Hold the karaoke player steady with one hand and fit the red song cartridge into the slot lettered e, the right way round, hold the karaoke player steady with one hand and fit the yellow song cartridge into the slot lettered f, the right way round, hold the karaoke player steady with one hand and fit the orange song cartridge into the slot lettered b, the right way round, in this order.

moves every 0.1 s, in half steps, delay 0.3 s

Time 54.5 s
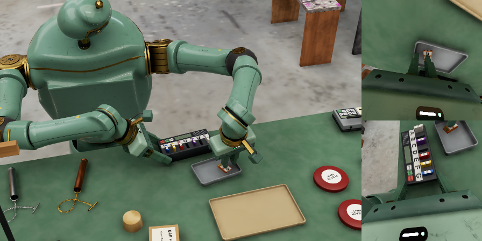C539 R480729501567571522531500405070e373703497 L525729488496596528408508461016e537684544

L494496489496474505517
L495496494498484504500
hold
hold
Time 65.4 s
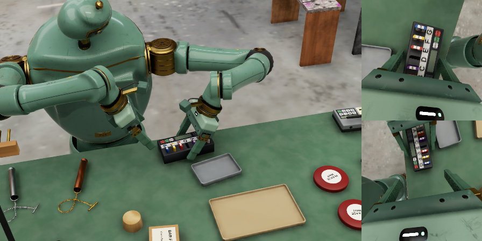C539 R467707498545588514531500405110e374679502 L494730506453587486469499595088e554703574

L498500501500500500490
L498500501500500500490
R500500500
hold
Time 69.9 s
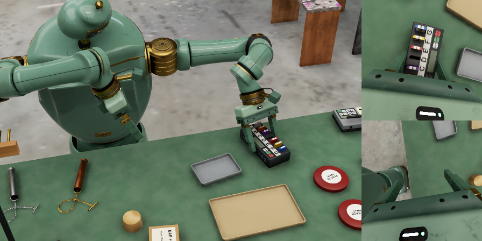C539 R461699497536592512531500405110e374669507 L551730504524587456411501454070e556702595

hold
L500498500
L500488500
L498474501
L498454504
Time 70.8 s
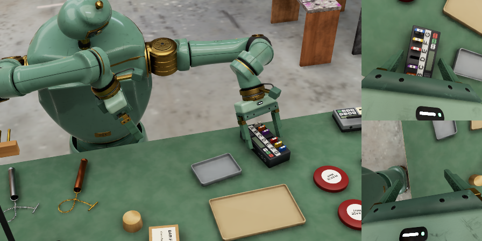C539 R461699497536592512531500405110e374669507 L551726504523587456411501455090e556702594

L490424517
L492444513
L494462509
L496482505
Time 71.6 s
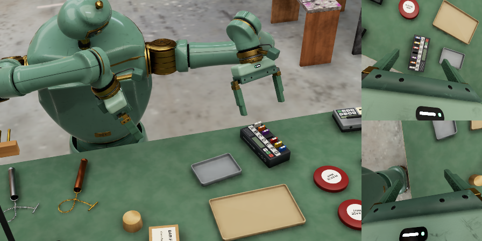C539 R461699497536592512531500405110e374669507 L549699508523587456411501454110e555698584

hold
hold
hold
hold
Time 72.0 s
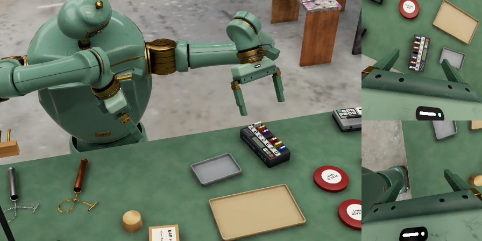C539 R461699497536592512531500405110e374669507 L549699508524587456411501454110e555698583

hold
hold
hold
hold
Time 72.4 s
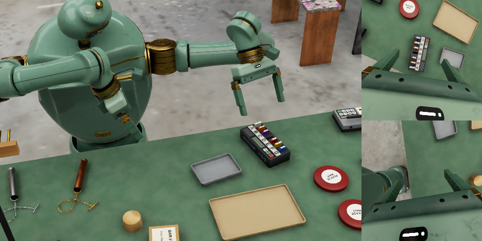C539 R461699497536592512531500405110e374669507 L549699508524587456411501454110e555698584

done
